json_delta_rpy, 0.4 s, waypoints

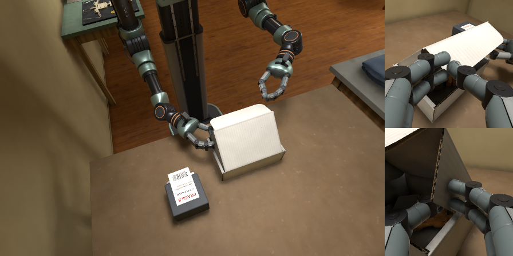R 494 -124 109, 89 46 -3, 46 -89 1, 1, tips 0 -11 146, 12 8 146, -12 8 146. L 454 112 195, 56 -78 -28, -79 -61 10, 0, tips 0 6 146, 12 -7 147, -12 -7 147. Base. Camera 856 -278 763, -56 14 -81, 38 92 -10

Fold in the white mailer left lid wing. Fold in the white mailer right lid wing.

{"right": {"position": {"x": -0.2, "y": -0.6, "z": -2.4}, "rotation": {"roll": 0.3, "pitch": 0.8, "yaw": 0.6}, "grip": 0.00, "thumb": {"thumb_x": 0.0, "thumb_y": 15.7, "thumb_z": -7.8}, "index": {"index_x": 0.0, "index_y": -3.6, "index_z": -0.9}, "middle": {"middle_x": 0.0, "middle_y": -8.6, "middle_z": -2.9}}, "left": {"position": {"x": 58.7, "y": -68.7, "z": 24.7}, "rotation": {"roll": 4.3, "pitch": 18.9, "yaw": -15.6}, "thumb": {"thumb_x": 0.0, "thumb_y": -11.0, "thumb_z": -5.5}, "index": {"index_x": 0.0, "index_y": 8.8, "index_z": -3.8}, "middle": {"middle_x": 0.0, "middle_y": 8.4, "middle_z": -3.4}}, "base": {"forward": 0.1, "left": 0.0, "turn_left": 0.0}}
